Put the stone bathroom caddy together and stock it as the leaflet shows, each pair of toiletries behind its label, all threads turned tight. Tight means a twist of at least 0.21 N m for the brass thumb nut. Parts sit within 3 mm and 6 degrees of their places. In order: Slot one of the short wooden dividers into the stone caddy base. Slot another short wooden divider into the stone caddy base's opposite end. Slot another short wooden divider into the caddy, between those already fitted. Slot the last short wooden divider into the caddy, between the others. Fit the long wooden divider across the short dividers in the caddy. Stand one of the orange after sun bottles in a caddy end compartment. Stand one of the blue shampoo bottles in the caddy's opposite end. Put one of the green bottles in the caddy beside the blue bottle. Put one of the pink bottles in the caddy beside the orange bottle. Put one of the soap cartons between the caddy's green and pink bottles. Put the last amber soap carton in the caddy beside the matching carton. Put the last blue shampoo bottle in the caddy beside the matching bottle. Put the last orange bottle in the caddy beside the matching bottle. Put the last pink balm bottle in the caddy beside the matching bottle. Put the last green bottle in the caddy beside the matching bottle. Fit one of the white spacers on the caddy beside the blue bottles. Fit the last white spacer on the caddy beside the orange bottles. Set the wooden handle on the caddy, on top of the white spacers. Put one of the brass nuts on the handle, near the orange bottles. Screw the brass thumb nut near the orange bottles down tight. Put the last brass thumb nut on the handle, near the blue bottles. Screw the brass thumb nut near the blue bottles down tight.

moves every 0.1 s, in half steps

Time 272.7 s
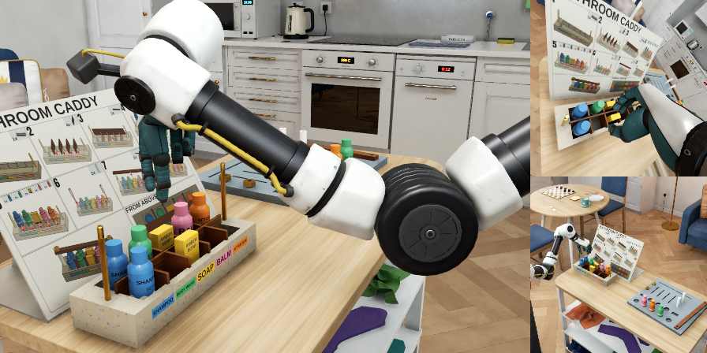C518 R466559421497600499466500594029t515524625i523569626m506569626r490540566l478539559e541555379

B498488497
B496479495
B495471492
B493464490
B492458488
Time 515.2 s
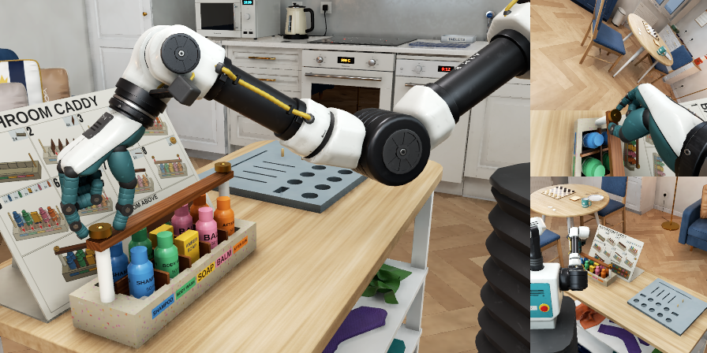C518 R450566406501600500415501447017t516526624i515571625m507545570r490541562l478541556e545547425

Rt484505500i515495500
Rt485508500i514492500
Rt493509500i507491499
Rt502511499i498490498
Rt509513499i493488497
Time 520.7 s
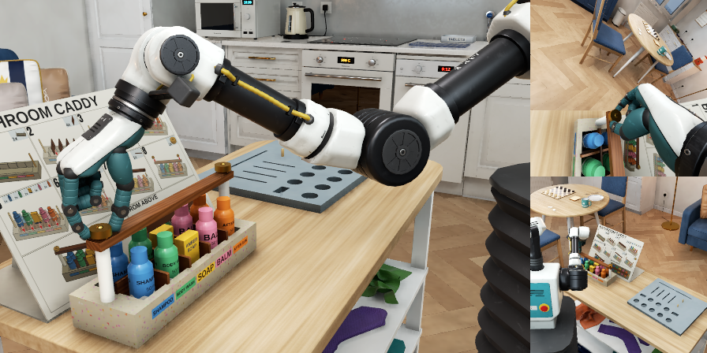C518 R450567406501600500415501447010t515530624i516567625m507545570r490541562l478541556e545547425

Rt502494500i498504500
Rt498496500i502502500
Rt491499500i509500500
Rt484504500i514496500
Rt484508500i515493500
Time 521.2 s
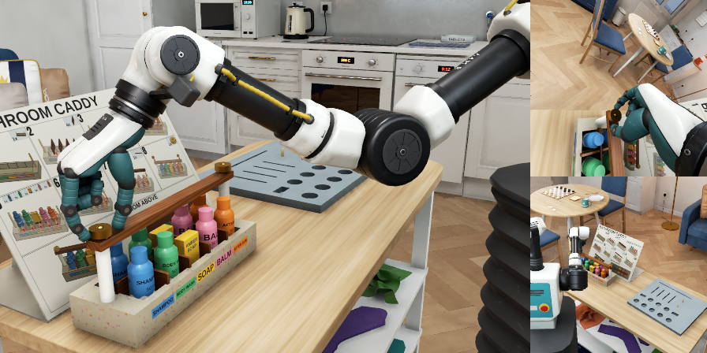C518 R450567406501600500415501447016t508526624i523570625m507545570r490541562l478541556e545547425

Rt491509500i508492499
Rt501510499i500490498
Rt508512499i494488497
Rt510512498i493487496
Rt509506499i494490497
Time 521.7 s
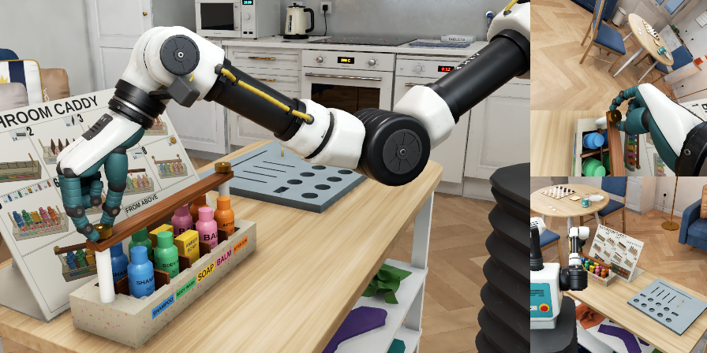C518 R450567406501600500415501447000t502537624i529561625m507545570r490541562l478541556e545547425

Rt510505499i494491497
Rt511505499i494491497
Rt512506498i493491496
Rt513507497i493491496
Rt513508497i492490496
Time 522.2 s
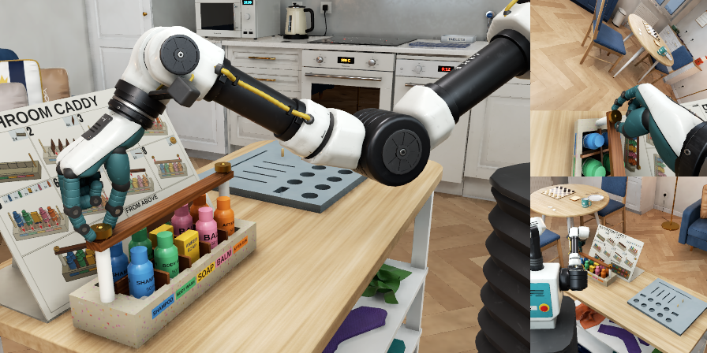C518 R450567406501600500415501447005t505534623i524564625m507545570r490541562l478541556e545547425

Rt513509497i493489496
Rt513510497
hold
Rt509508498i499492498
Rt508500499i498500499
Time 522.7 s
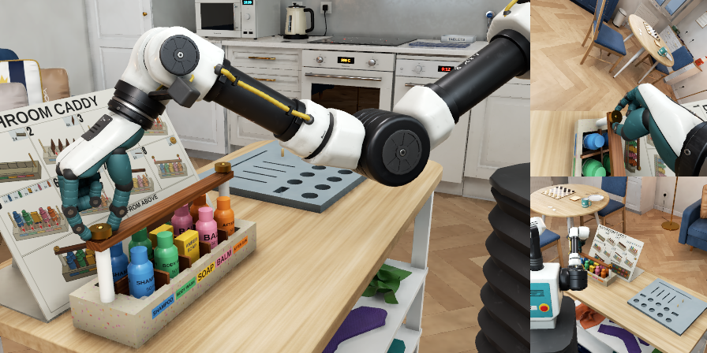C518 R450567406501600500415501447009t509531623i517566625m507545570r490541562l478541556e545547425

Rt508494500i497505500
Ri498504500
Rt502496501
hold
Rt499499500i501500500
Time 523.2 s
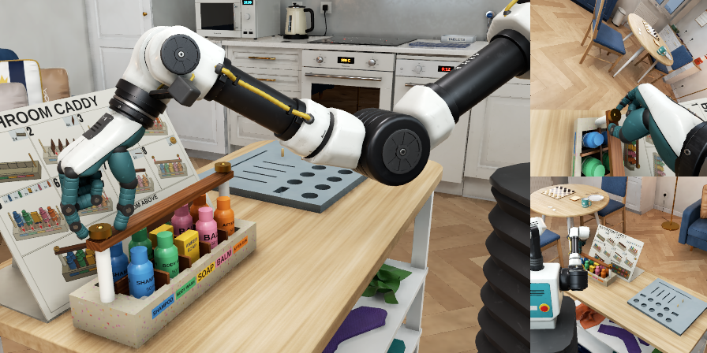C518 R450567406501600500415501447018t516525624i515571625m507545570r490541562l478541556e545547425

Rt500500499i500499500
Rt499499500m500500502r500500501l500500501
Rm500499504r500500502l500500502
Rl501498504
R505496496t499498500i500501500r500500502l501498503
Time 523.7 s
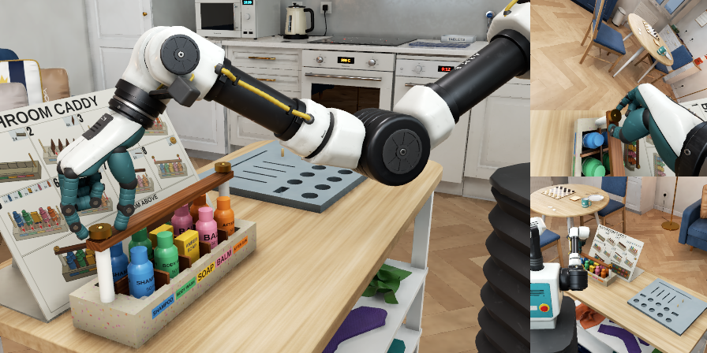C518 R450567406501600500415501447018t515524624i515570625m507543573r490541564l478540559e545547425

R505488496
R505484496r500499501
Rr500499501
hold
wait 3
Rt500499501i500502501m500500501
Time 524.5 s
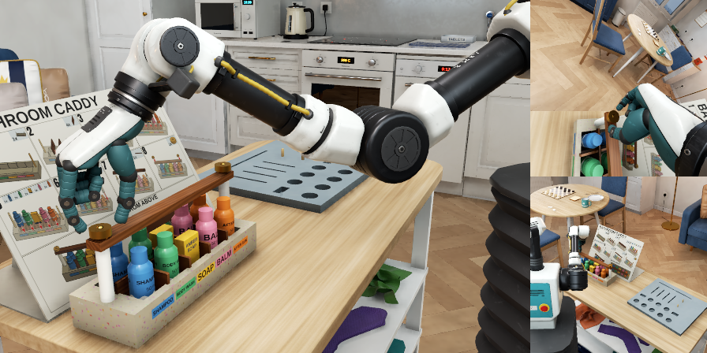C518 R450564406501600500415501447020t515522624i515571625m507543574r490540566l479539560e545546425

Rt500493502i501509502m499501507
Rt500481502i503520502m498509530
Rt500474500i506527499m498535547
Rt500474497i507523497m498556542
Rt500482497i506515497m501548521
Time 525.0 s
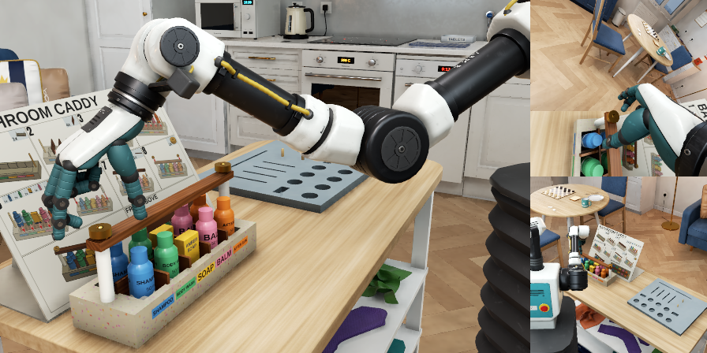C518 R450564406501600500415501447084t515494624i521601625m504585625r490540566l479539560e545546425

Rm502531504
Rm502514499
hold
hold
hold
R505500496500496500500t500516501i500489501m500489500
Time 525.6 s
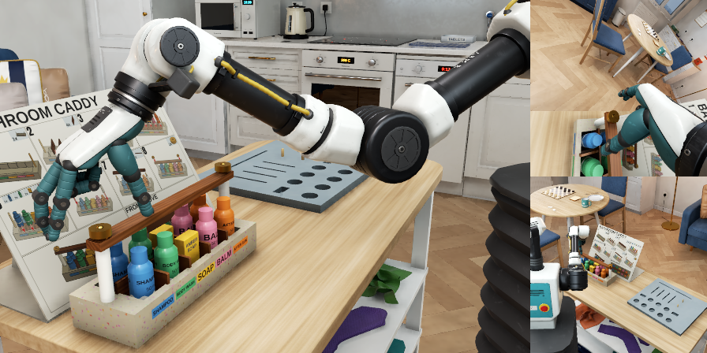C518 R450564406501600500415501447096t515487623i524606624m506606625r490540566l479539560e545546425

R505500496500490500500t500517501i500488501m500487500
R505500496501482502500t500515501i500487500m500488500
R505502496501476502500t500513500i500489500m500488500
R505502496501472502500t500514500i500488500m500488500
R505500496500470500500t500513500i500487500m500488500
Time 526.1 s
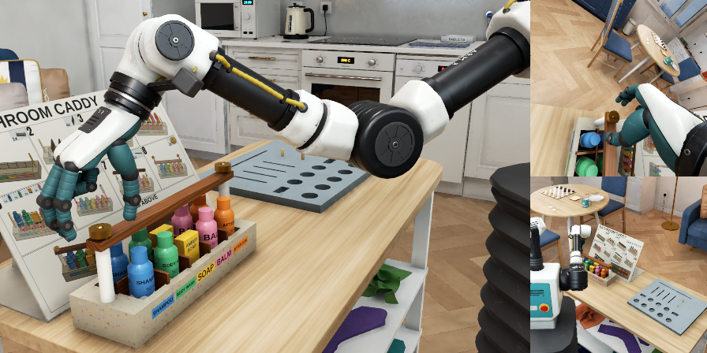C518 R450565406500600500424500435060t515511624i523586625m506587625r490540566l479539560e543545427

R506500498500470500500t500510500i500488500m500488500
R506502498501474502500t500502500i500494500m500489500
R506510495501482502500t500501500i500495500m500495500
R506512495500490500500t500502500i500497500m500496500
R506512498500494500500t501506499i500496499m500498499r500500499l500500499
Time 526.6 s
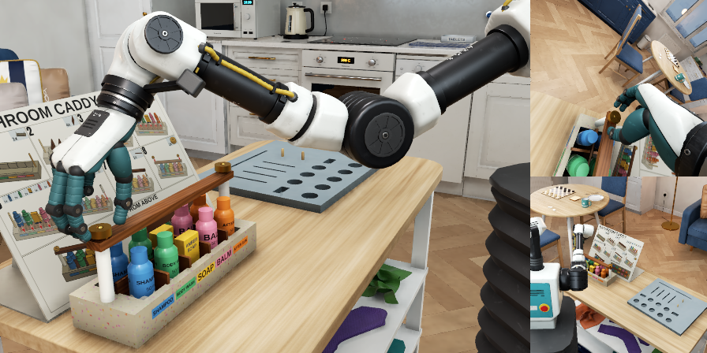C518 R450566406500600500438500422040t515519624i523574625m506574625r490540566l479539560e541542429

Rt500502500i500498500m500499500r500501500l501500500
Rt501507499i500496499m500496499r500500499l500500499
Rt500502501i500497501m500497501r500500501l500500501
Rt500503500i500496500m500496500
Rt499502501i500497501m500496501
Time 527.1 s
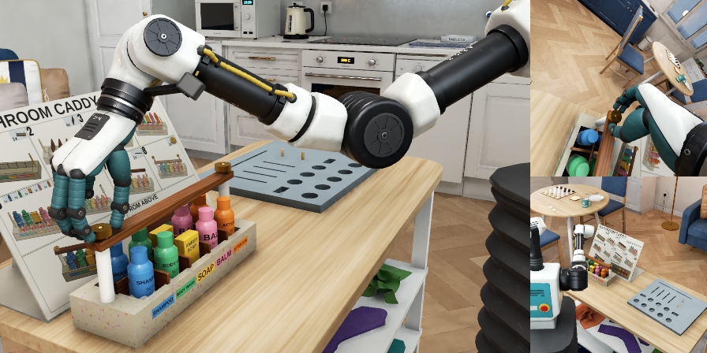C518 R450567406500600500438500421029t515525624i523569625m506570625r490540566l479539560e541542429

Rt500504500i500495500m500495500
Rt500504500i500495500m500495500
Rt500505500i500499500m500495500
Rt500501500i500498500m500499500
Rt501512497i499493498m500495498r500500498l500500498
Rt502522492i498487496m500490495r500500497l501500497
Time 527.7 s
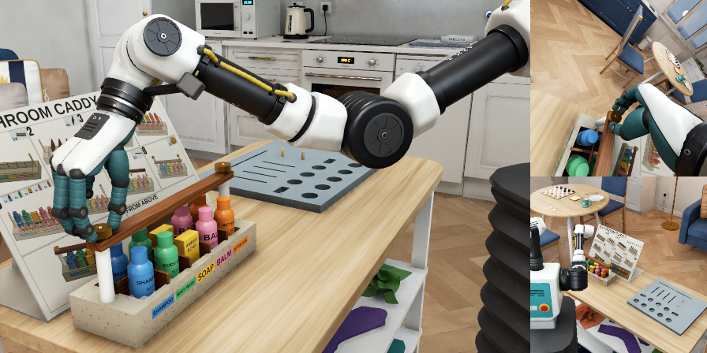C518 R450566406500600500438500421021t515529625i524566626m506565626r490540566l478539560e541542429

hold
Rt502521493i498487496m500489496r500500497l501501497
Rr500500497
Rl501500498
Rr500500497l500500498
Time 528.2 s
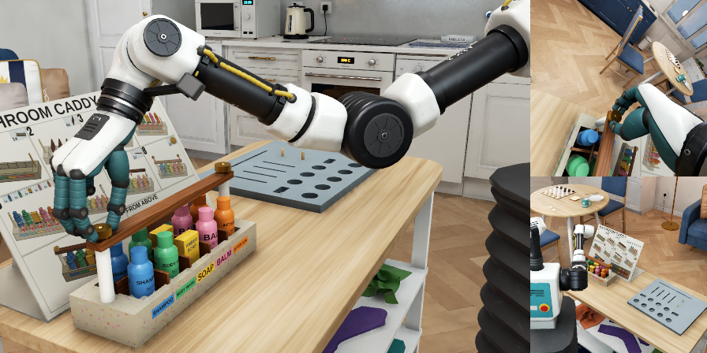C518 R450567406500600500438500421019t515530624i524565626m506563625r490540561l479540555e541542429

hold
Rr500501497l500500498
R508500497500508500500
R506498498500522500500r500501498l500501498
R505498496501532502500
R505500496501536502500
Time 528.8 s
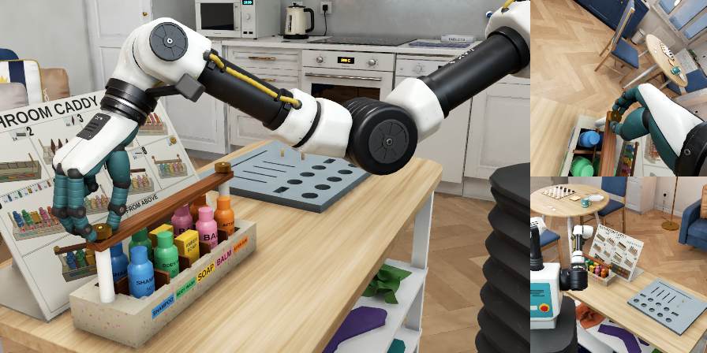C518 R450567406500600500429500430018t514531624i524565626m507563625r490541557l478541552e543545428

R505498496501538502500t504522492i498487496m499489495r499501499l500501499
R503500498500538500500t507526490i498486495m499487494
R503500498502538499500t508528489i498485495m499485493r500501499
R503498498503538500500t510530488i498485495r500502499
R505498496501532502500t511530488i497485495m499485493
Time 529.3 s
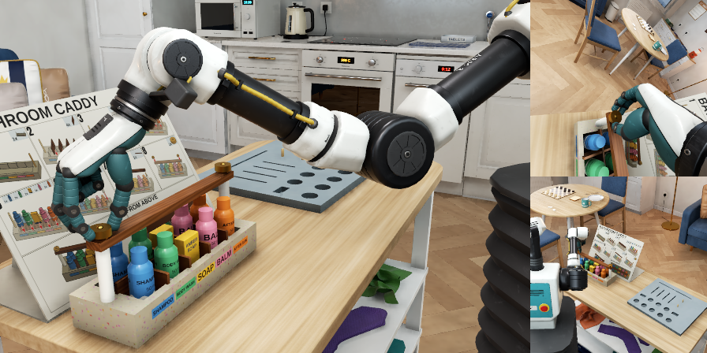C518 R450567406500600500411500454017t510531624i525563625m506563625r490542556l478542551e547548423

R505498496501522502500t513530488
R503498498500516500500
R503498498503514500500t515530487
R504498499501514502500
R503498498501514502500t516530487
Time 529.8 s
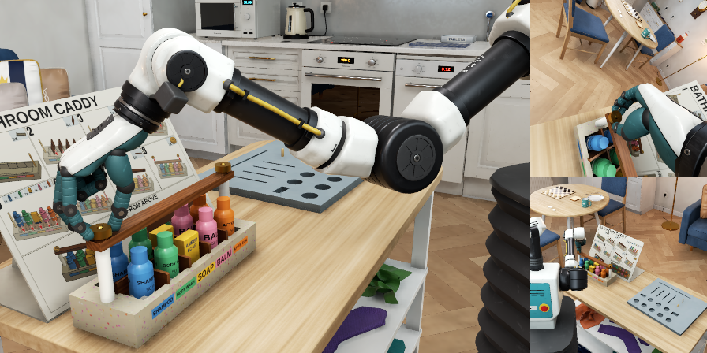C518 R450567405500600500404500471016t509531623i525562625m506563625r490543556l478542551e548549420

R503498498500514500500
R503498498502512499500t517531487m499484493
R505498496500512500500
R505500496501514502500
R505500494500514500500t517531487i496484494m499487494
